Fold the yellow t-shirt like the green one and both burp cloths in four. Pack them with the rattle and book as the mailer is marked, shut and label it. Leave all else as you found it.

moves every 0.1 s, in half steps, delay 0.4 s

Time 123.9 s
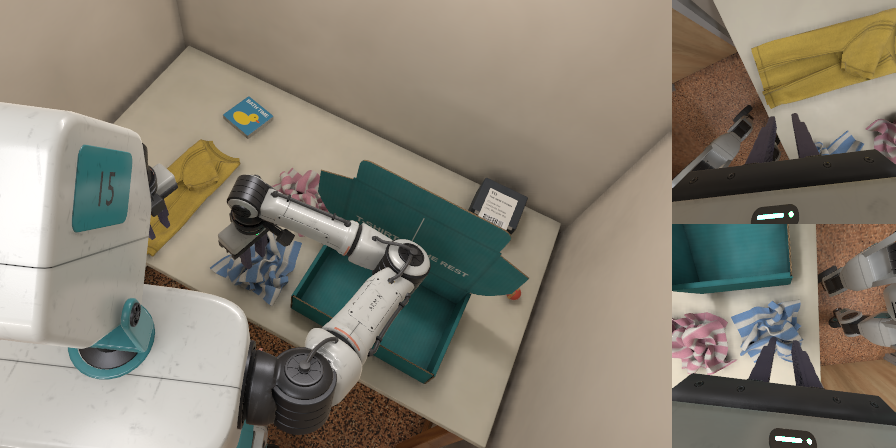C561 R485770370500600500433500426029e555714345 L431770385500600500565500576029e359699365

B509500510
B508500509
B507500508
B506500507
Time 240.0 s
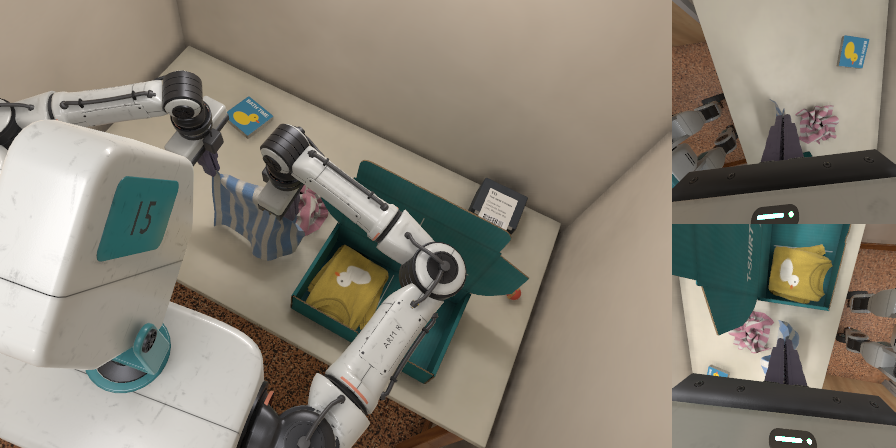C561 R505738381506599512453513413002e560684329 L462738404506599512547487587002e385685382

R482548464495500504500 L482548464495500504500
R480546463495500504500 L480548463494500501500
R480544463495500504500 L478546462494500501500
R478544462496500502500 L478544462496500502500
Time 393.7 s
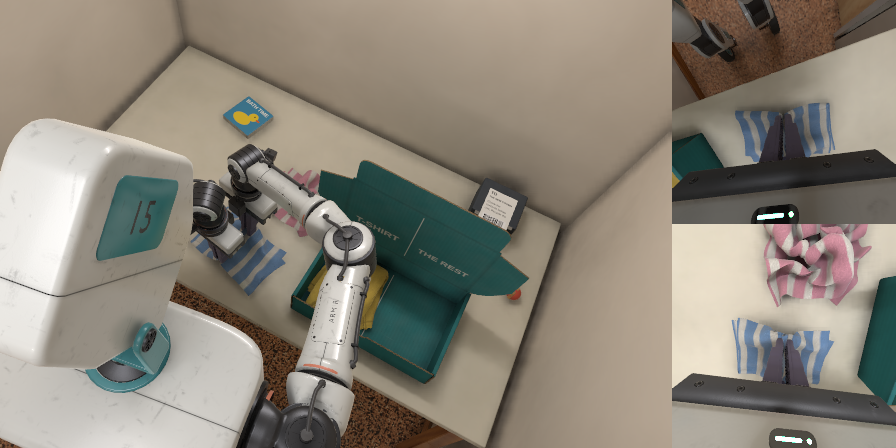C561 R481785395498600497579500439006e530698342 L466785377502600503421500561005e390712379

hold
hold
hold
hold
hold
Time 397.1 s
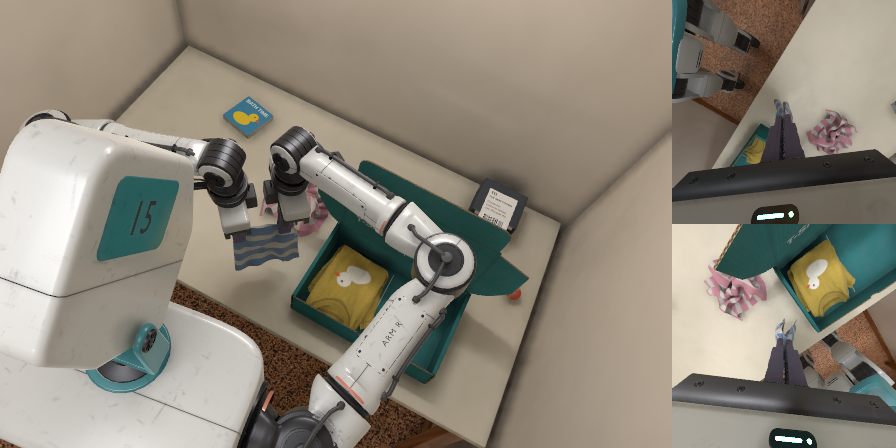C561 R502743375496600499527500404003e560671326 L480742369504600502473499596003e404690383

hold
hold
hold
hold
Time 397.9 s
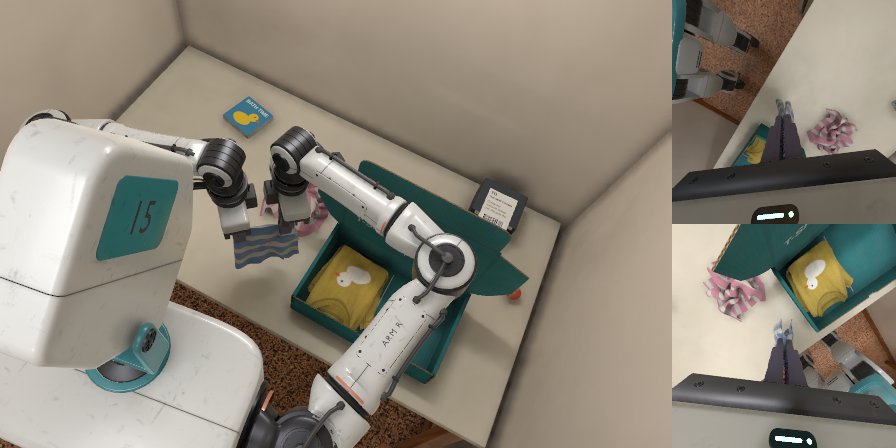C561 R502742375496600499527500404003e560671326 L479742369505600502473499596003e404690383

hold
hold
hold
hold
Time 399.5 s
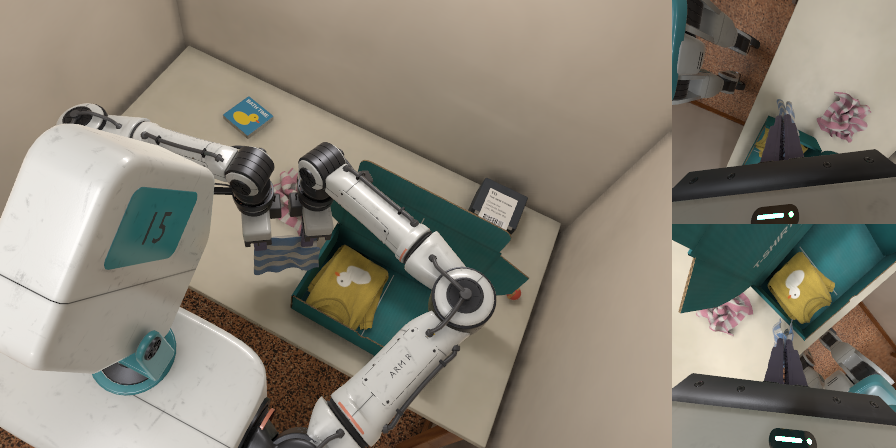C561 R518742366496600499511500401003e567671308 L495742363504600500490500599003e423690389

B500500425
B500500428
B500500432
B500500437
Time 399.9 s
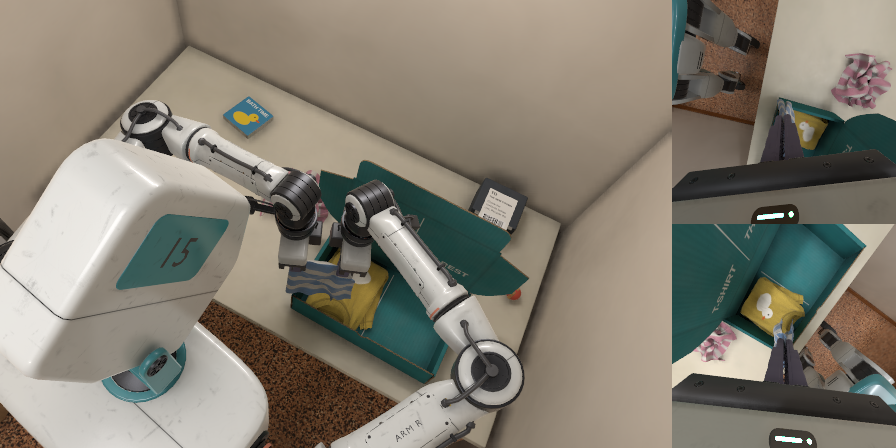C561 R534742351496600500490500400003e571671288 L511742353504600500509500600003e443690392

B500500445
B500500454
R499500502 L499500502 B500500464
B500500475
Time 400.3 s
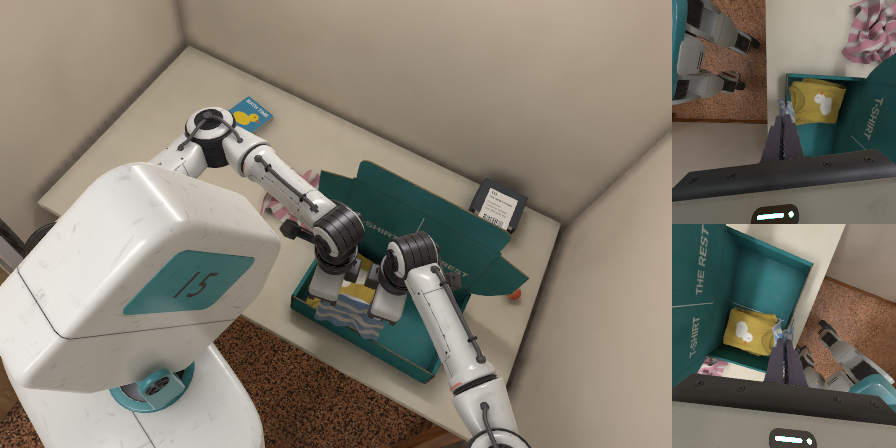C561 R550742328496600501467500406003e570671254 L528742336504600499533500594003e475690390

R499500502 L499500502498500499500 B500500488
R499500502
hold
R499500502500500500500 L499500502
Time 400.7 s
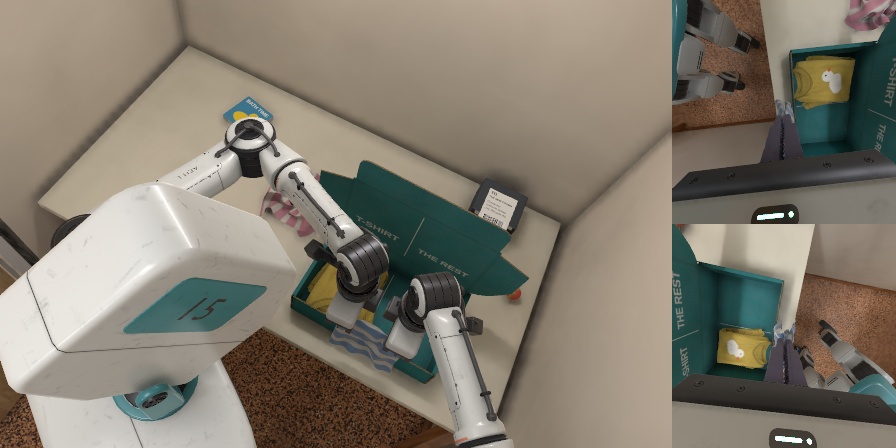C561 R555742317496600502456500410003e568671243 L535742327504600498543500590003e486690387

L500500500
hold
hold
hold
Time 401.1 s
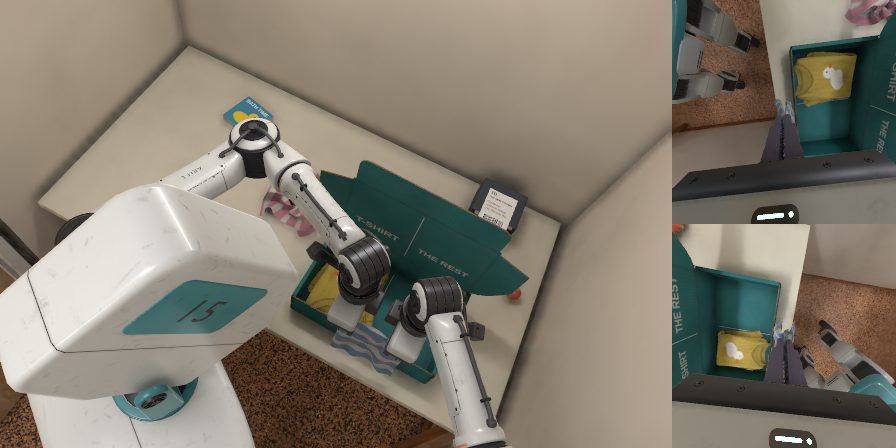C561 R556742316496600502456500410003e567671241 L535742327504600498544500590003e488690387

hold
hold
hold
hold
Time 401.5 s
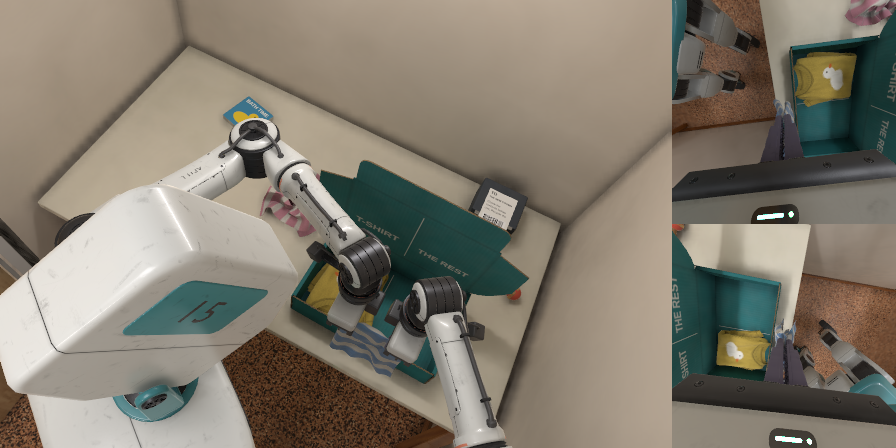C561 R556742316496600502456500410003e567671241 L535742327504600498544500590003e488690387

hold
hold
hold
hold
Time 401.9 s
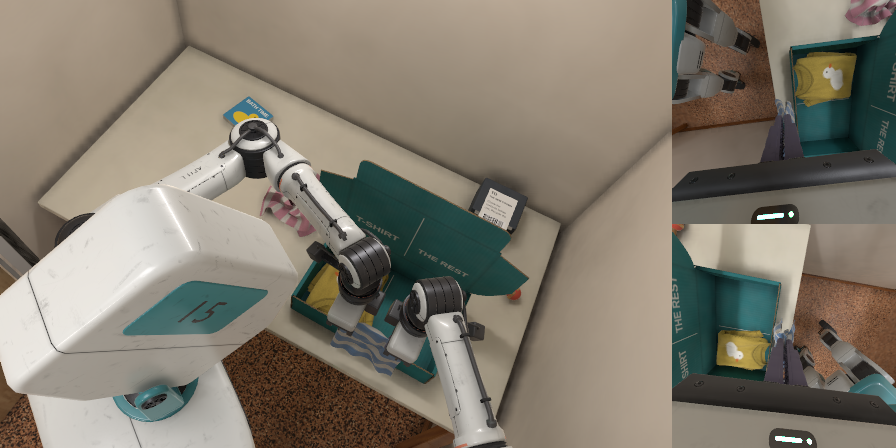C561 R556742316496600502456500410003e567671241 L535742327504600498544500590003e488690387

hold
hold
hold
hold
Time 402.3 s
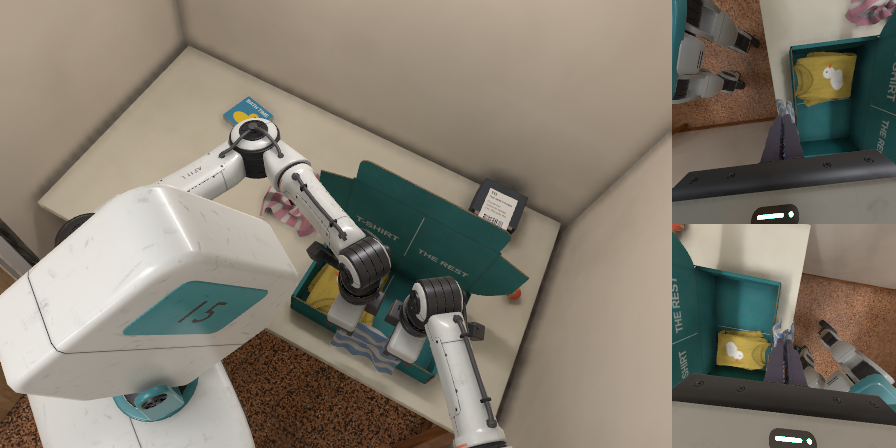C561 R556742316496600502456500410003e567671241 L535742327504600498544500590003e488690387

hold
hold
hold
hold
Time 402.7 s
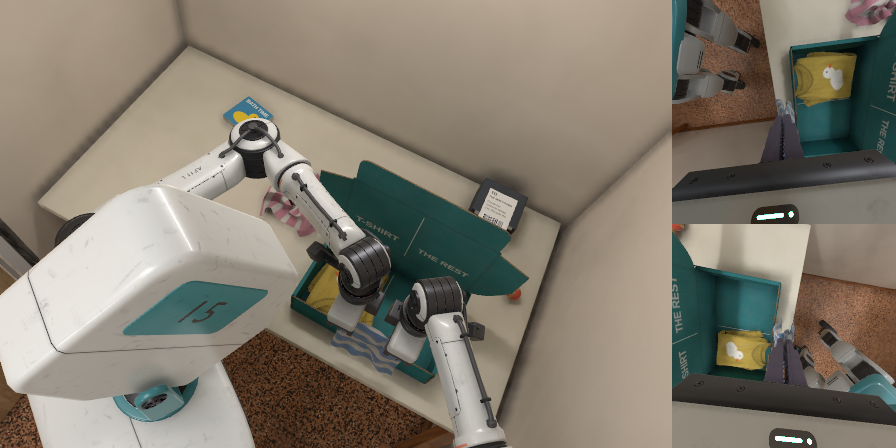C561 R556742316496600502456500410003e567671241 L535742326504600498544500590003e488690387

R517498510504500498500 L517500510504500498500
R536498522508502496500 L536498522508502496500
R555500533512502494500 L554498535512502494500
R568500543515502493500 L568498545515502493500
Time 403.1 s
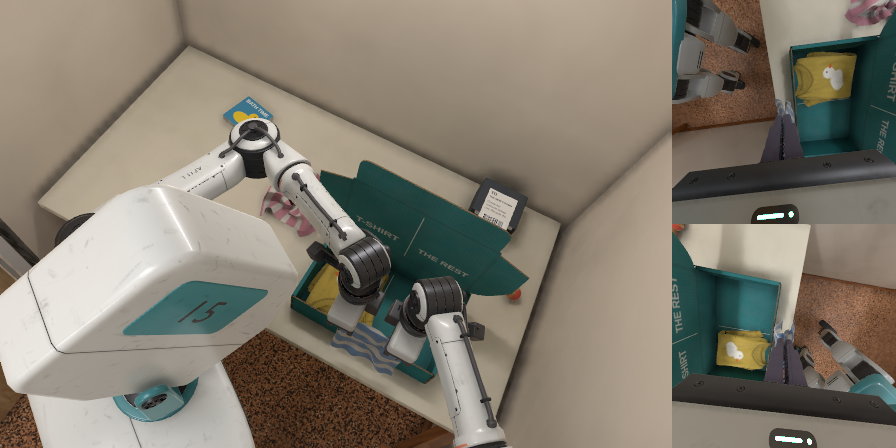C561 R556742316496600502456500410003e567671241 L535742327504600498544500590003e488690387

R569498548516502492500e499504512 L569498551516502492500
R564498552517502490500 L565498553517502490500
R560498554518502489500 L561498555518502489500
R557502557520504490500 L557502557518504489500
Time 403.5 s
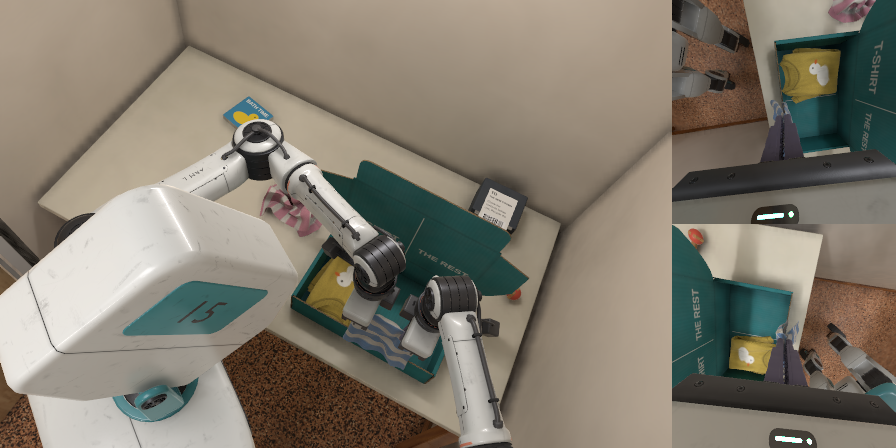C561 R567742323500600510455509411003e567674241 L546742334507600506545491589003e491688384

R555508560520504490500 L555508560518504489500
R553512564521502488500 L554512565521502488500e504494495
R548518563521502488500 L549518561521500488500e505494494
R541522555521502488500e498520516 L541522555519502487500
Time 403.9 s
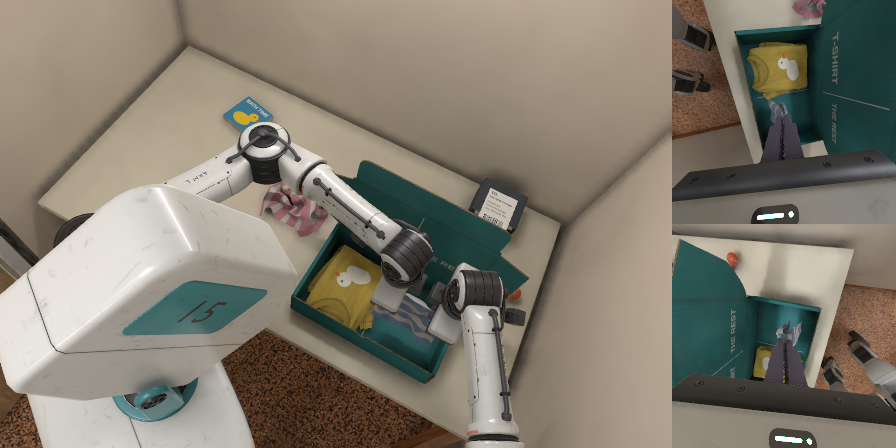C561 R581742335507597522454523414003e567676245 L560742346515597519546477586003e493686381

R531528545518500489500 L531528545517502490500
R521530535514500491500 L521532535513500492500
R515542526511502496500 L515540526509500494500
R512546521508500496500 L512546521508500496500
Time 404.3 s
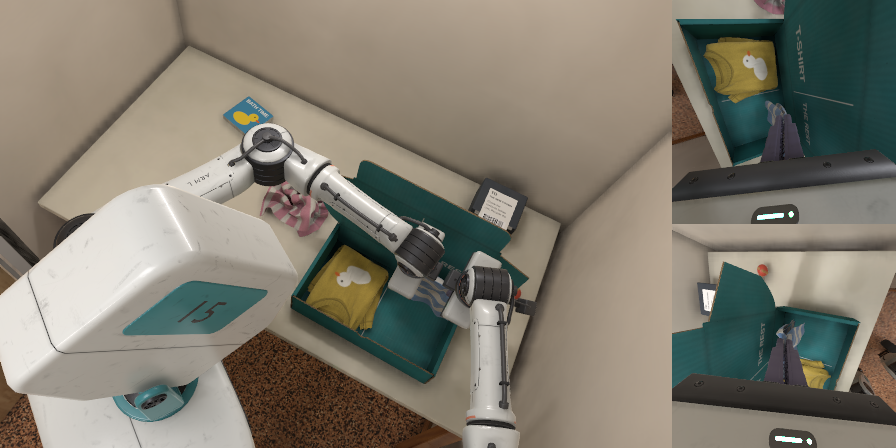C561 R591746348515592536456539419003e566681250 L571746360523592533544460581003e494686380

R507542515507500498500 L508542513505500496500
R502530507505500496500 L504530505505500496500
R502514501 L499516502
R500506500
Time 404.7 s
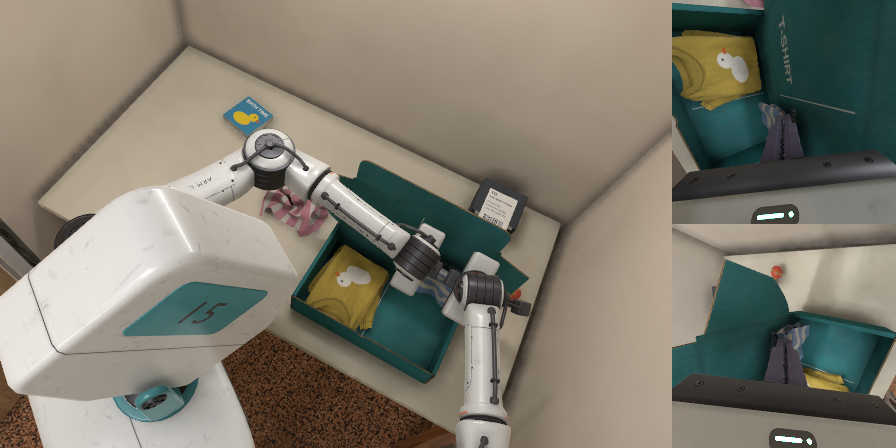C561 R595755355519588544458548423003e566687252 L575755366526588540542452577003e494690380

L500500500
hold
R500498500
hold
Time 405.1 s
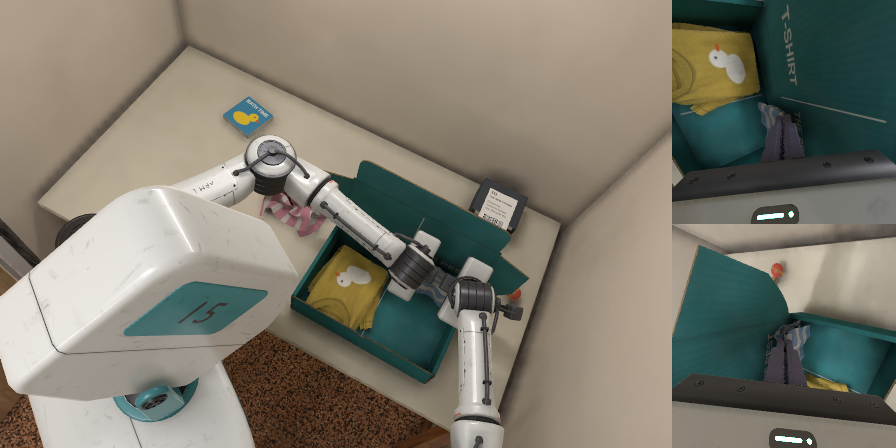C561 R596759356521586546459550424003e566690252 L575759367528586542541450576003e494692380

hold
hold
hold
hold
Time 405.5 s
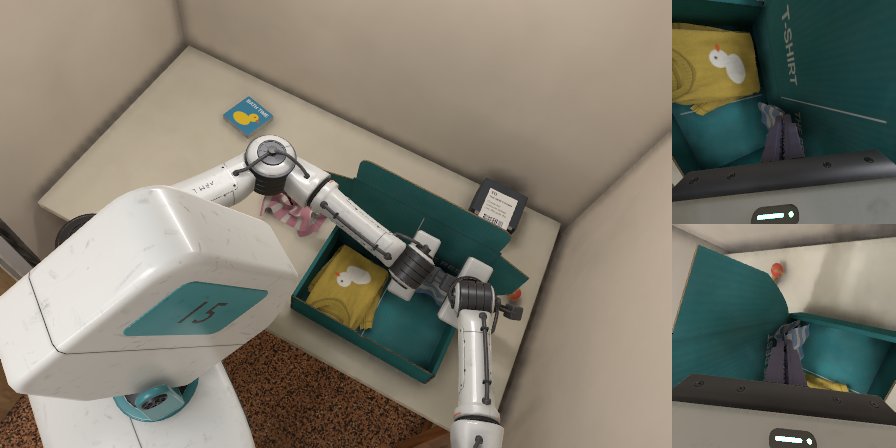C561 R596759356521587546459550424003e566690252 L575759367528586542541450576003e494692380

hold
hold
hold
hold
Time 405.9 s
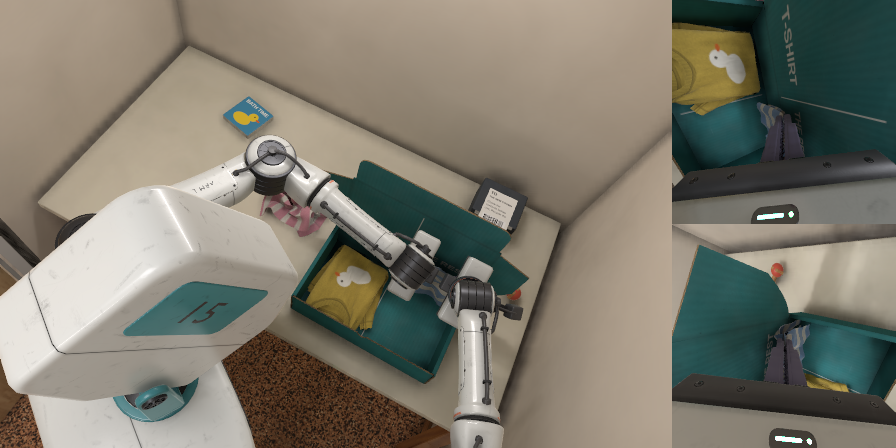C561 R596759356521587546459550424003e566690252 L575759367528586542541450576003e494692380

hold
hold
hold
hold
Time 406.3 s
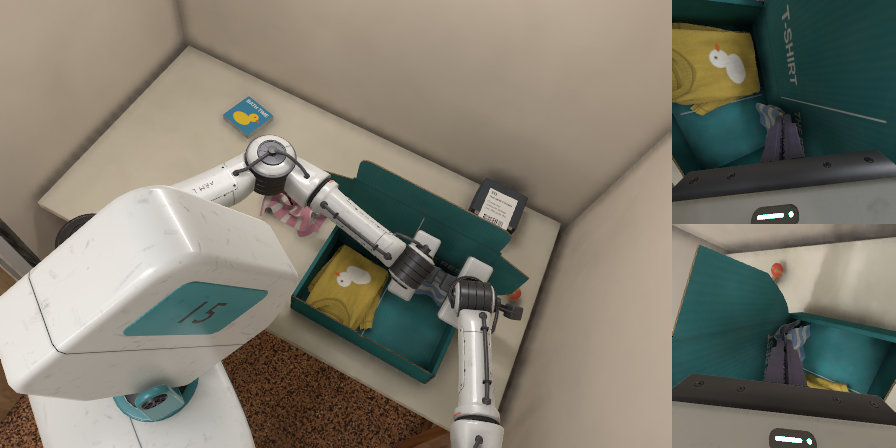C561 R596759356521587546459550424003e566690252 L575759367528586542541450576003e494692380

hold
R500508500 L500508500
R498518499 L500518500
R498526496 L497526498
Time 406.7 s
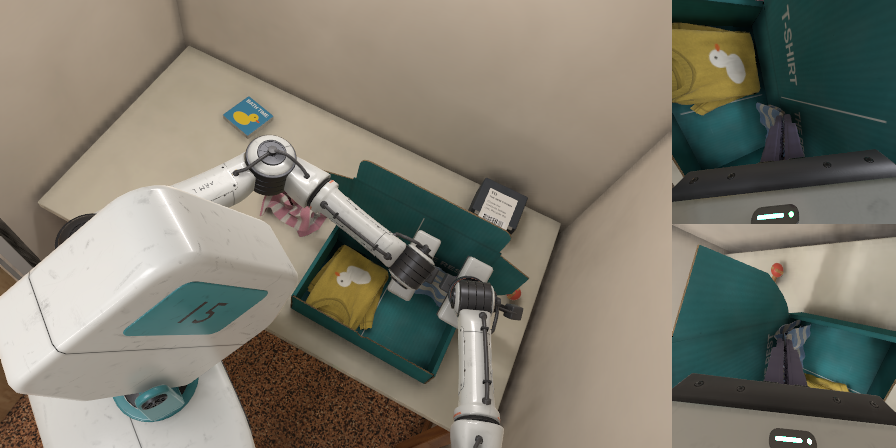C561 R596759356521587546459550424003e566690252 L575759367528586542541450576003e494692380

R496530495 L495530494
R494530491 L494528491
R492526487 L494526488
R487520481499500502500e504500481 L487522481497500500500
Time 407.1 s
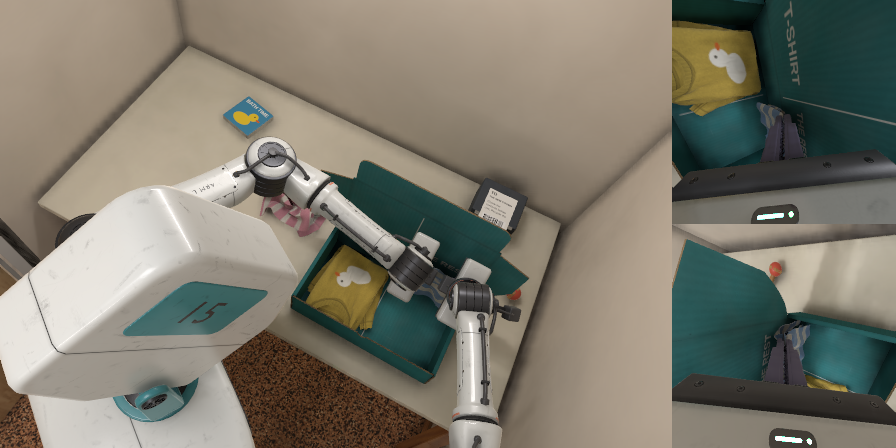C561 R595762356521587546459550424003e566691252 L575762367528586542541450576003e494693380

R483518473e507494478 L483518473
R483518470499500502500 L481518471499500502500
R483522470498500503500 L481522469
R484526468 L484526468499500502500
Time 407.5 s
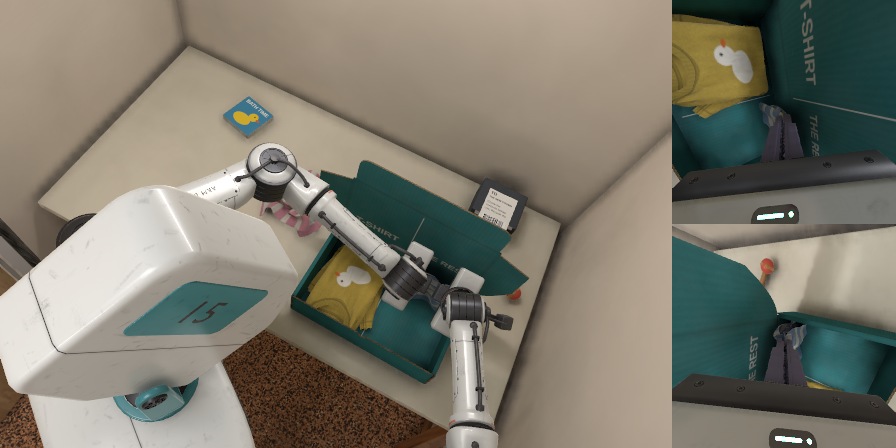C561 R594768353520587546459550424003e566694251 L574768364528587542541450576003e494697379

R482530467 L484528468
R481530469499500502500 L484530468497500500500
R484532471497500500500 L483532470497500500500
R484534471496500502500 L484534471e507510488
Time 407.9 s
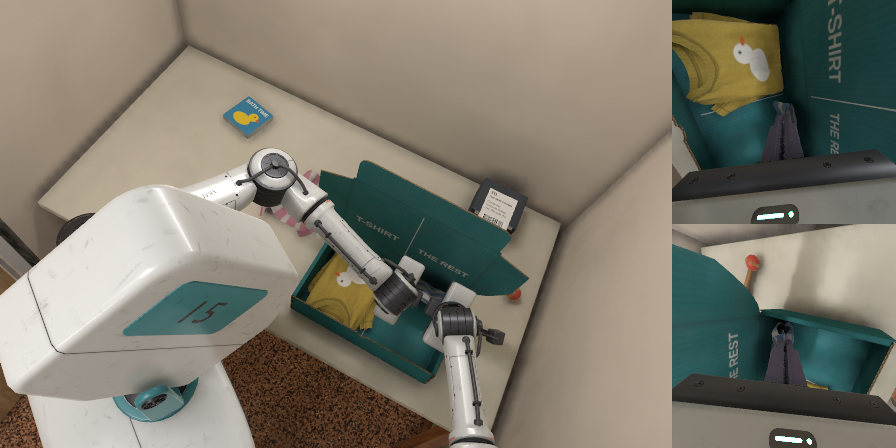C561 R590772347519588544458548423003e568694245 L570772358527587541542451577003e494699378

R484536471 L484536471498500503500e504512488
R486536472496500502500 L486534472496500502500
R486536475 L486536475496500502500
R487534478496500502500 L488534479496500502500
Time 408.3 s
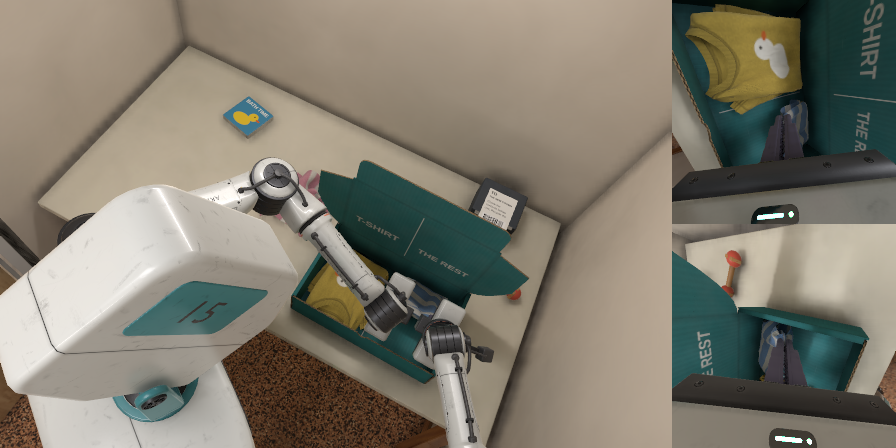C561 R586780339518589543457546422003e569697239 L565781350527588539542453578003e496704375

R490528483 L490528483496502502500
R494520488497500500500 L492520487
R496514492497500500500 L496514492499500502500
R498506496499500502500
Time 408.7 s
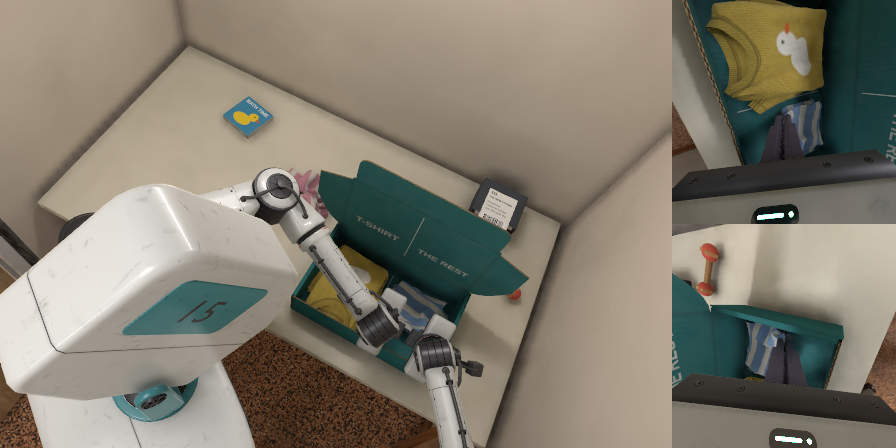C561 R583788333517590540457544421003e568700236 L562788344525590536543456579003e496708373

hold
hold
hold
R500502500499500502510 L499500502500500500510
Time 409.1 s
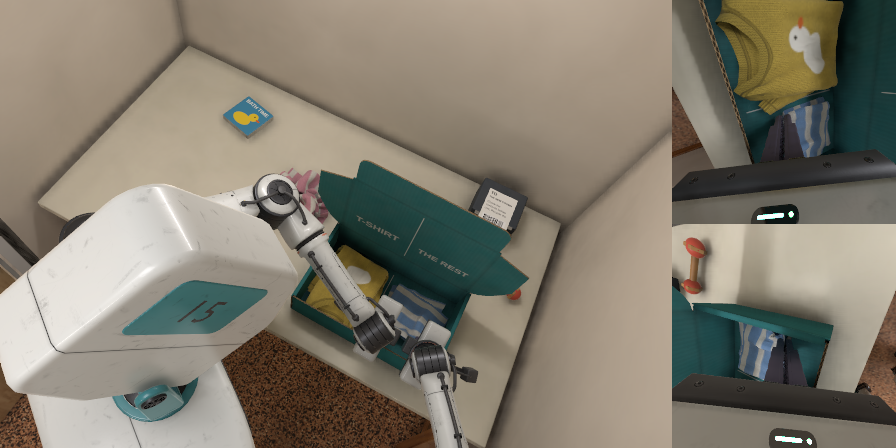C561 R582791331517590539457543421003e568701236 L561791342524591535544458579003e496710372

R500502500497500500515 L500500500497500500515
R500502500497500500500
R500500500497500500519 L500500500499500502519
R500498500499500502500 L500498500499500502500
R498492499499500502500 L500494497497500500500
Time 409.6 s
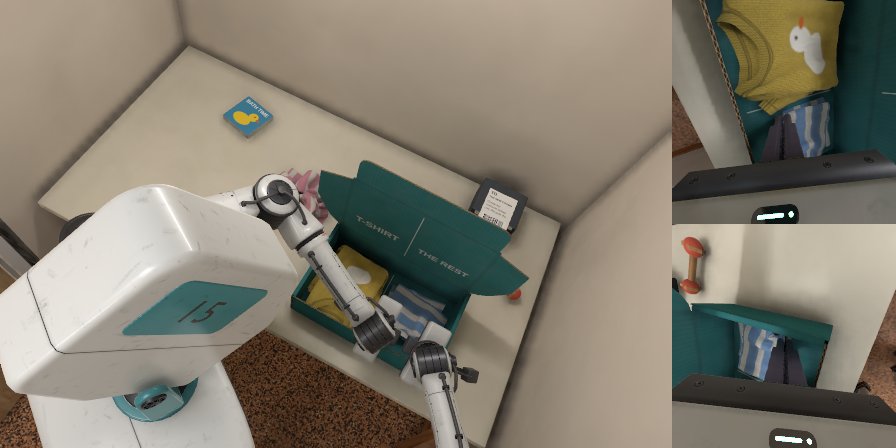C561 R582791331516591539456542420003e568701236 L561791342524591534544458580003e495710372

R498486493 L496486495
R494482491497500500500 L494482491499500502500
R496486495 L496488492
L500496497
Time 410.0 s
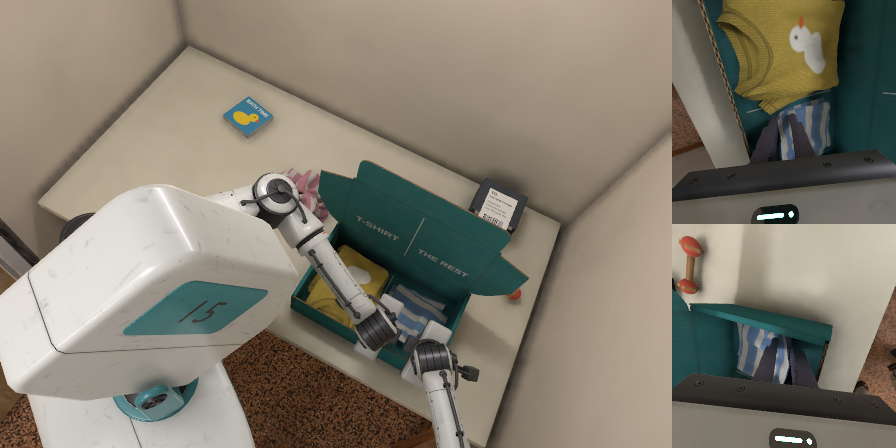C561 R582791331515591537456540420022e568701236 L561791342523592533544460580022e495710373

R500500500
hold
L500498500
R498494496e502488501 L498492496
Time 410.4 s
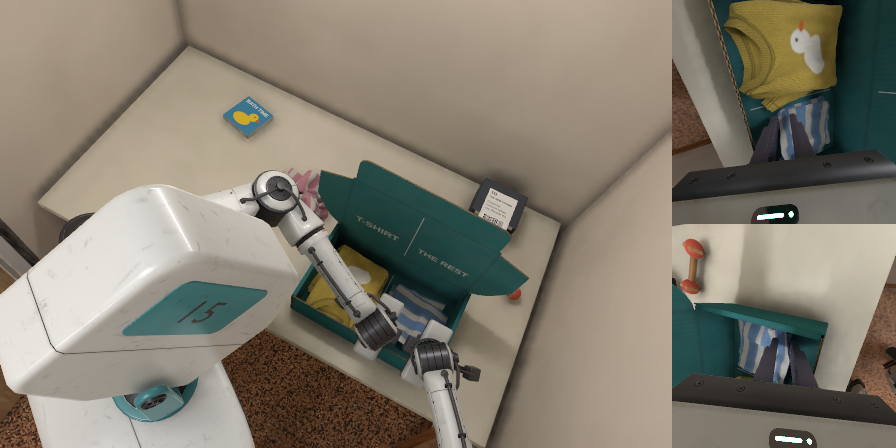C561 R581788330515592536456539419022e569699235 L560788341522592532544461581022e495709373

R498484493499500502500e503482500 L496484492497500500500
R496466492498502503500 L496468492496502502500
R493452490495504504500 L496452495495506504500
R490436490492510504500 L495436496492510504500
R489426492491516506500 L494426501492514507500e494454525
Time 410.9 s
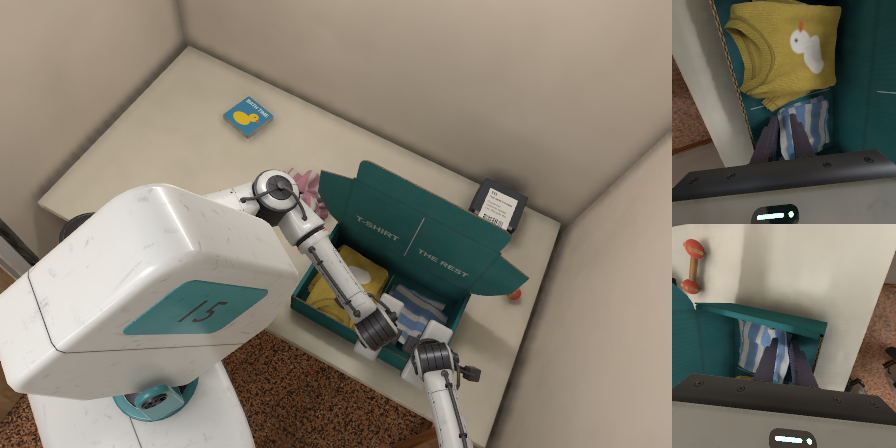C561 R581787329515592536456539419022e569698235 L560787340523592532544461581022e496709373

R487432491492522504500 L494434505494520505500
R486446489495526504500 L495446506496526505500
R483458490495530504500 L493458510498530506500
R480464490496534502500 L493462512499534504500
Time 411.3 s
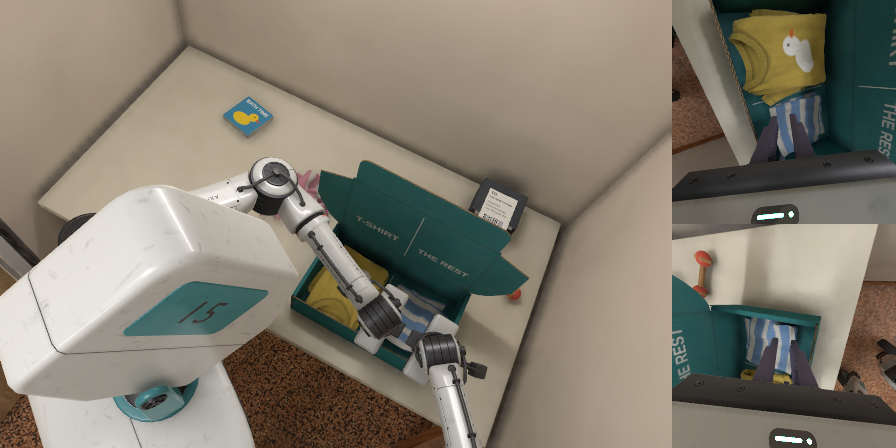C561 R579773327514594530448533421022e570689234 L559773339521594525551467579022e494701378

R477468491496536502500e497470515 L491468516498534503500
R474470488496534502500 L489472519498534503500
R471476486496534502500 L489478522499534504500
R471484486496534502500 L489482522500532503500
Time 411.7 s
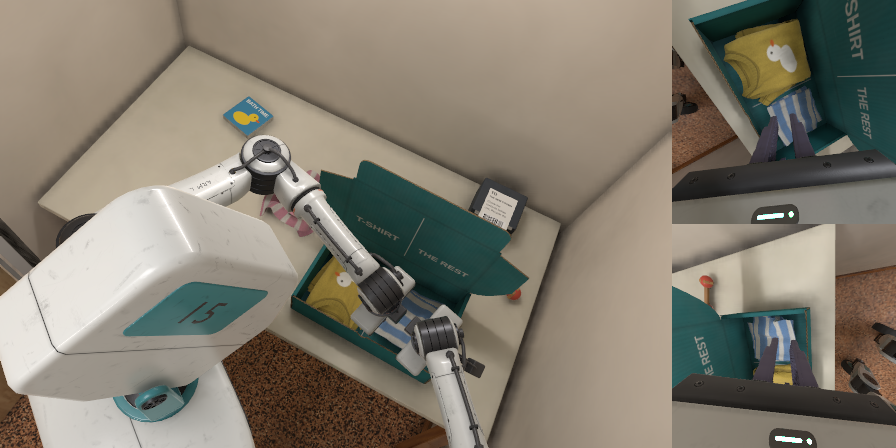C561 R575763325519595523431529434022e569683236 L558762341523596518569471566022e490695384

R474490488496528502500 L490490520500526503500
R479496492497520500500 L491496516500518503500
L495500506499510502500
L499500502
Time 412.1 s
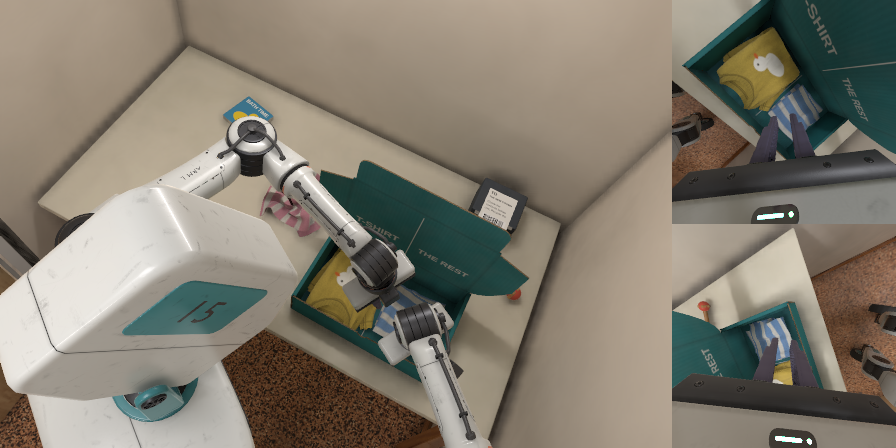C561 R569757322522596516417527452022e569679238 L555758345525596512583473548022e486693389

R501500498
hold
B500500501
B500500506
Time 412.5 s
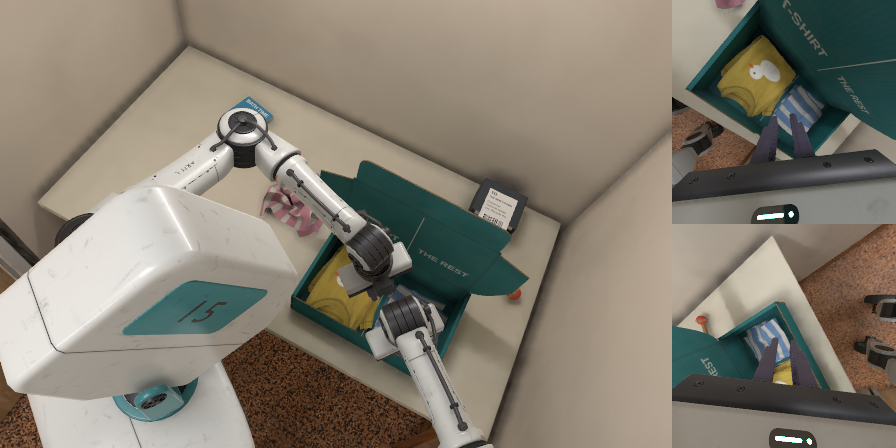C561 R566757321524596512412526462022e568678241 L554756348525597508589474538022e482692393

B500500517
B500500529
R498500503 B500500540
L499500502 B500500550
L499500502 B500500559
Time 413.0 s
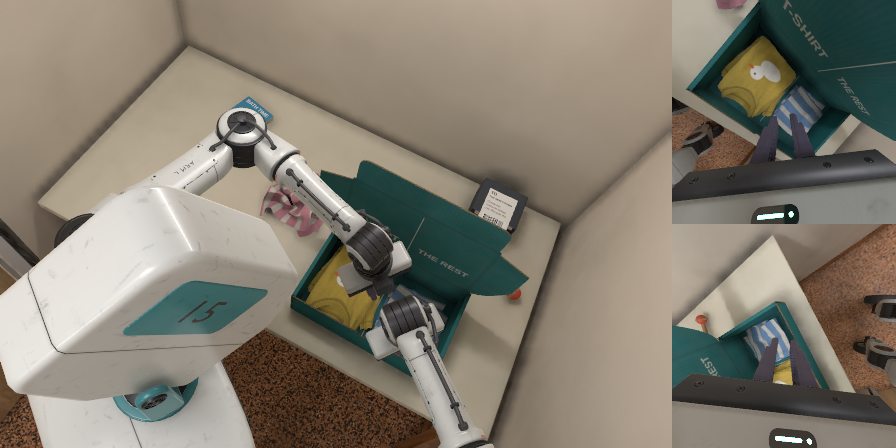C561 R565756321523596512412526461022e568678242 L553756349524597508589474539022e481692393

B500500565
R499500502 B500500570
B500500574
L499500502 B500500576
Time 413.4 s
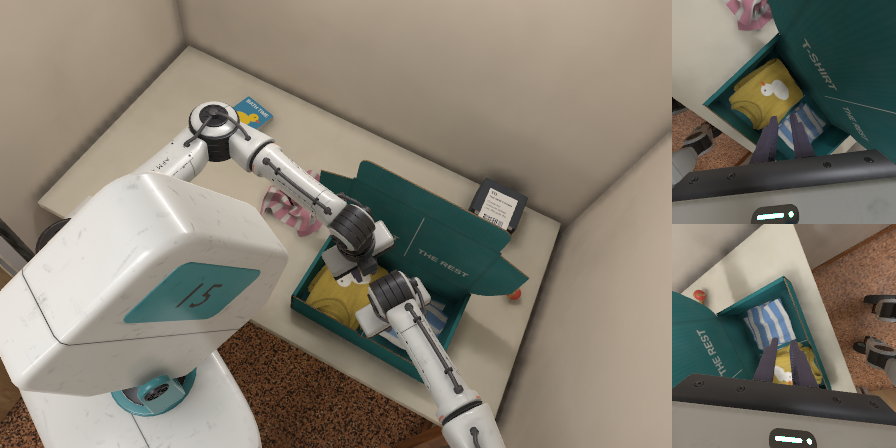C561 R558756337521596515418526449022e572678262 L542757363523597512582474551022e460692396

L497500500500498500500 B500500574
B500500571
B500500567
B500500561
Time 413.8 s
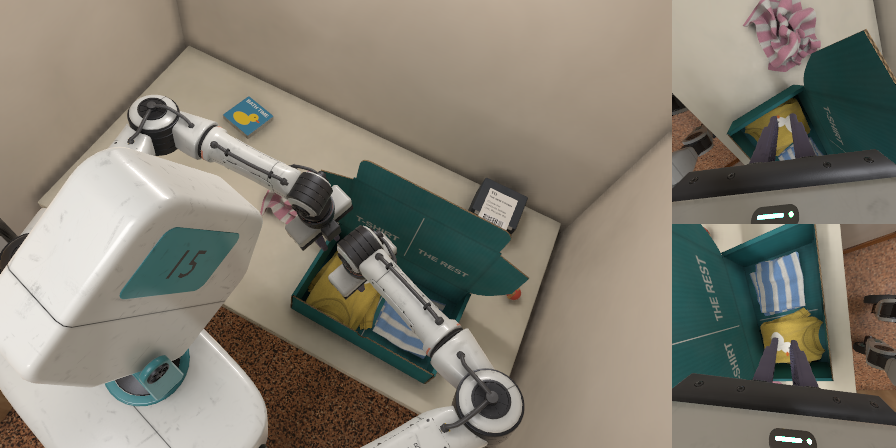C561 R541757359518597519432526432022e572678290 L520757381520597517569474568022e432692395

B500500553
L503500500 B500500543
B500500533
R503500500 B500500521
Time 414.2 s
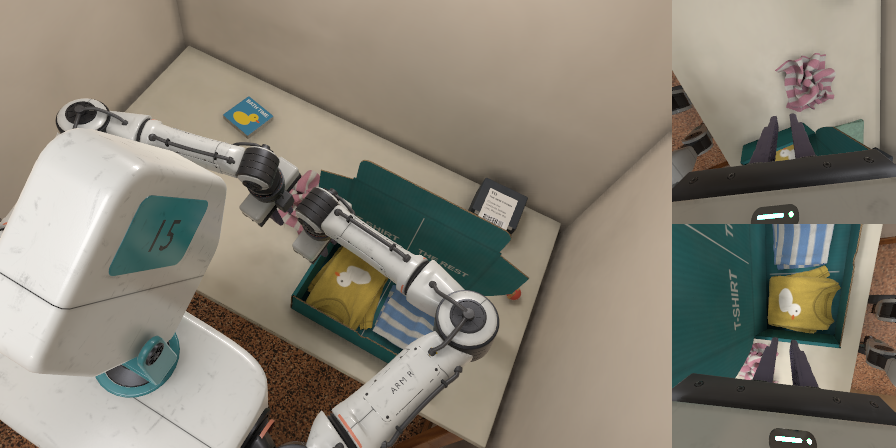C561 R523757375514597522446526420022e568678309 L498757392516597520554474580022e413692391

B500500509
R504500498 L503500500502502501500
hold
R500500500 L500500500500500500500
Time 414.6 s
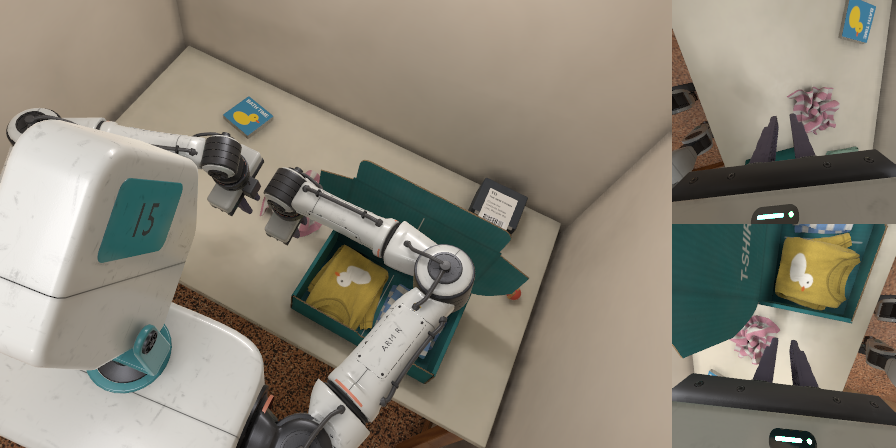C561 R507756385510597524459526413022e561678327 L480757397513597522541474587022e396692384

L500500500
hold
hold
R504514508501502498496 L501514513499502502496
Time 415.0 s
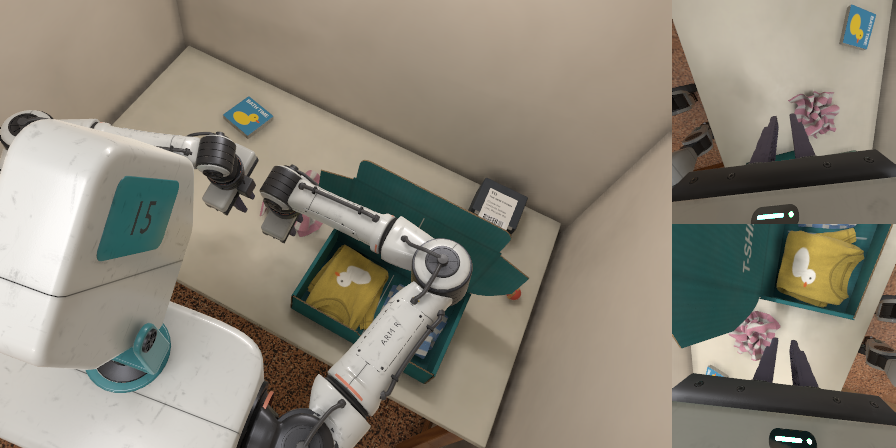C561 R507757385510596524459526413022e561678326 L480757398513597523542474587022e396692383

R507530518504502498488 L498530526495502504488
R510546527504504498500 L499544539491504506500
R512556531505506496490 L501554546490504507487
R512558531506506495500 L502558544488504509500
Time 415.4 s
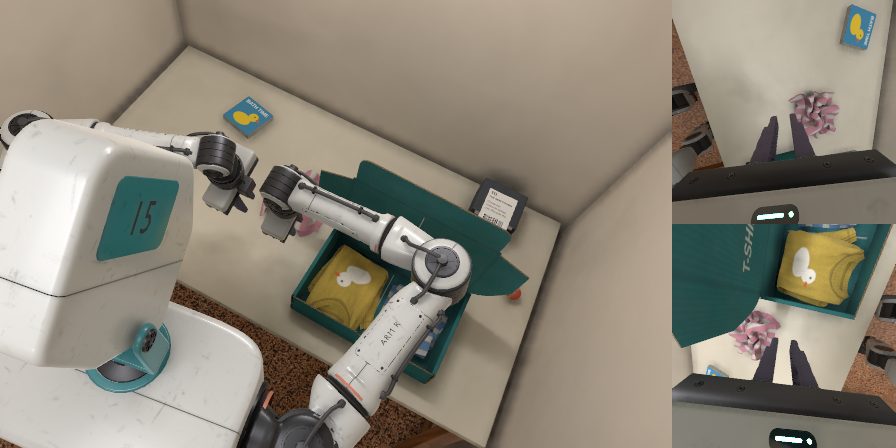C561 R507756385510596524459526413022e561678327 L480757398513597523541474587022e396692383

R512554531506506495500 L506556539490506507500
R511552528505504496500 L509554532489504504500
R511550526504502498500 L513552527491502506500
R509548522e487524508 L515550521491500506500
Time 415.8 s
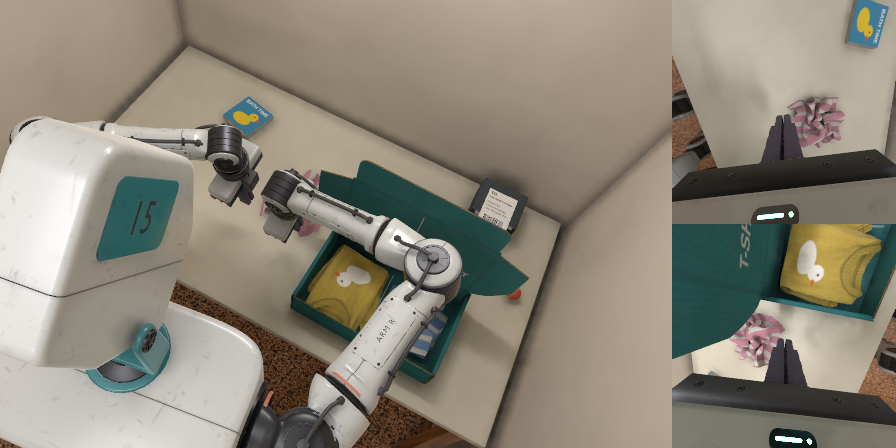C561 R509768391514595527456530415002e558685330 L480768407508599515545483588002e402698383

R507546520e488522506 L515548516491500506500
R505540516e488522506 L514544511492500504500
R504538508e493520502 L513540502495500504500
R501532506502500501500 L513532499
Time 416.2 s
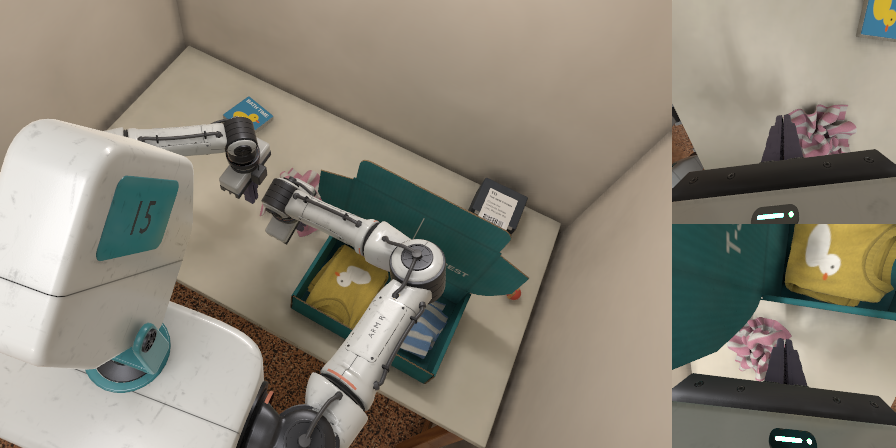C561 R511778396517594529455534417002e556690332 L482778413504600507548492587002e409702381

R500528503 L515528496
R502522501 L515524493
R500520500 L512520494
R500514500 L508514496500500500500
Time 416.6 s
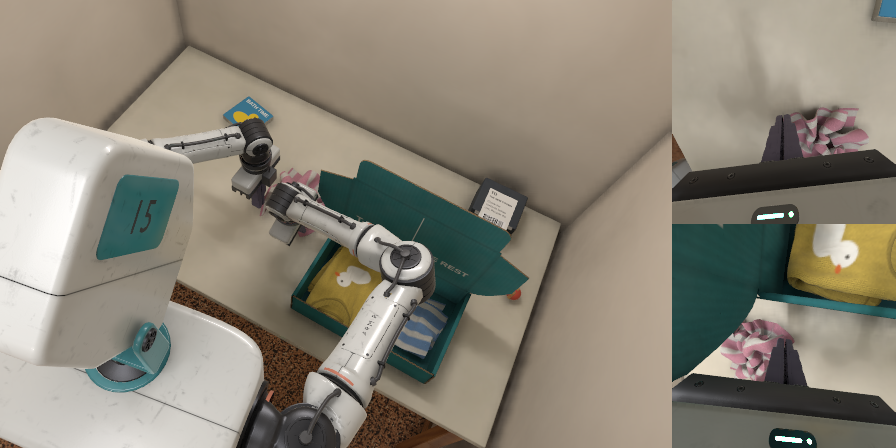C561 R513789400517594530455534417002e553696333 L485789415500600500548500588002e422708377

R500508500 L505508496
R500506500 L502506497
R500506500
L500504500
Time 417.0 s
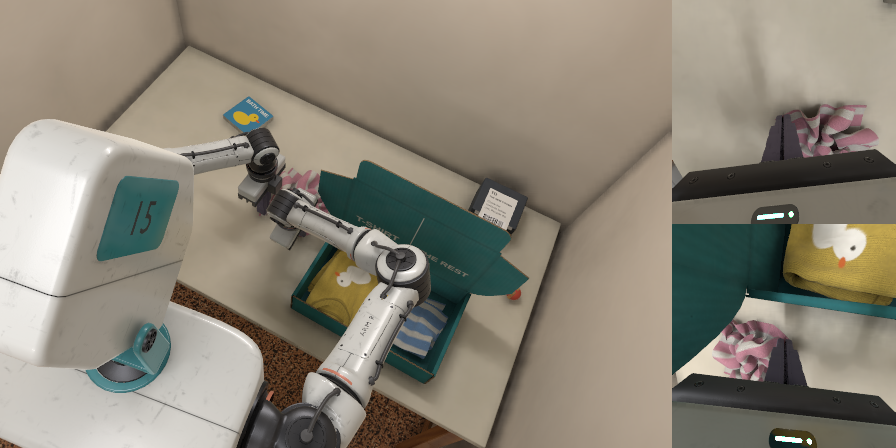C561 R513793400516594530455534418002e552698333 L488794414500600500548500588002e425710375

hold
hold
R501506496 L491504498
R500506490 L481504499
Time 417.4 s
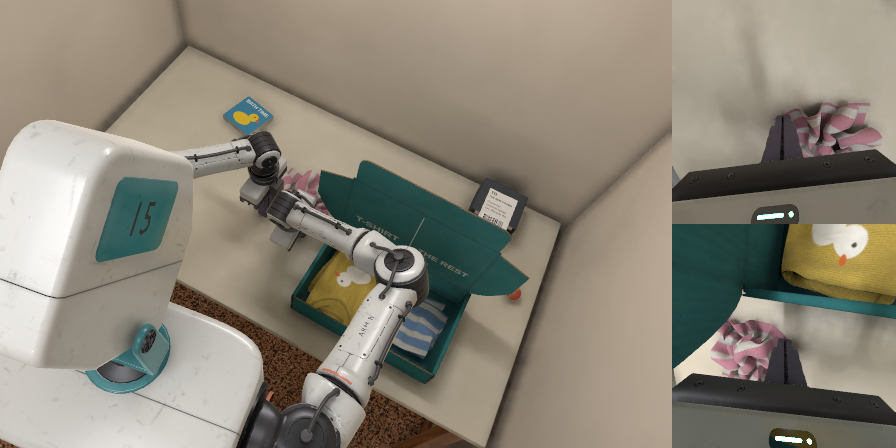C561 R513794400516594530455534418002e552699333 L488795413500600500548500588002e426710375

R499506482 L468504499
R497506473 L461504496
R494506471 L458504494e454498516
R494506471 L459504492e453494513
R493506470 L458504489
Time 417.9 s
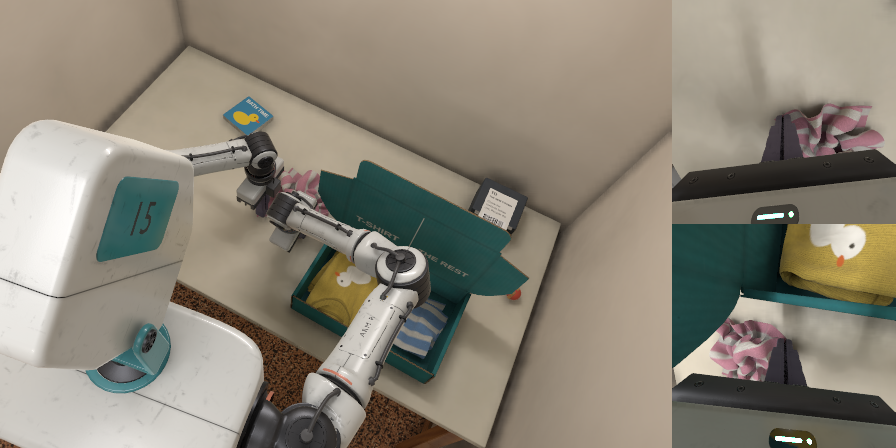C561 R513794399516594531455535418002e553699333 L485795413500600500548499588002e421710377

R490506470 L458504486
R488506469 L458504486
R487506468e499496502 L459504485
R489506472 L468504486
